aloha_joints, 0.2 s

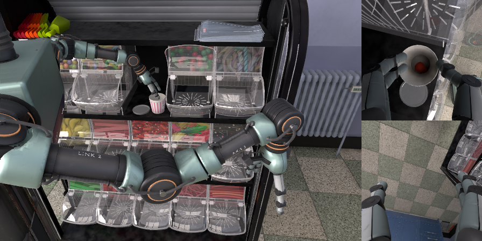R joints 57 0 58 0 -115 -90, 657 -237 209, 0 0 -100, 0 100 0, 126, tips 0 -75 146, 12 74 147, -12 74 147. L joints -17 80 89 80 -45 80, 497 589 122, 48 0 -88, -14 -99 -8, 53, tips 0 36 146, 12 -35 146, -12 -34 147. Torso joints 893. Camera 307 -654 767, 21 81 -55, 97 -26 -2
[-0.289, 1.389, 1.555, 1.400, -0.781, 1.393, 0.42, 0.000, 0.036, 0.146, 0.012, -0.035, 0.146, -0.012, -0.034, 0.147, 0.993, 0.001, 1.013, 0.001, -2.005, -1.570, 1.00, 0.000, -0.075, 0.146, 0.012, 0.074, 0.147, -0.012, 0.074, 0.147, 0.893]

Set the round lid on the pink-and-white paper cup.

[-0.298, 1.391, 1.616, 1.255, -0.821, 1.611, 0.55, 0.000, 0.048, 0.146, 0.012, -0.047, 0.146, -0.012, -0.046, 0.147, 0.992, 0.001, 1.014, 0.001, -2.006, -1.570, 1.00, 0.000, -0.075, 0.146, 0.012, 0.074, 0.147, -0.012, 0.074, 0.147, 0.893]
